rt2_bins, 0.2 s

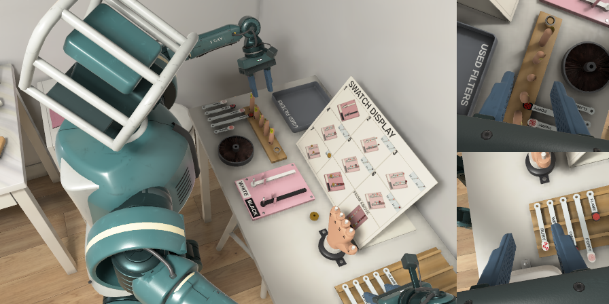R 534 -251 973, -12 52 -84, 98 22 0, 44. L 409 458 948, 17 -44 -88, -94 -33 -1, 44. Base. Camera 147 -567 1930, 9 62 -78, 99 -14 0

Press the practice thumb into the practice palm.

0 128 128 128 128 128 128 154 127 144 108 132 129 125 152 128 128 128
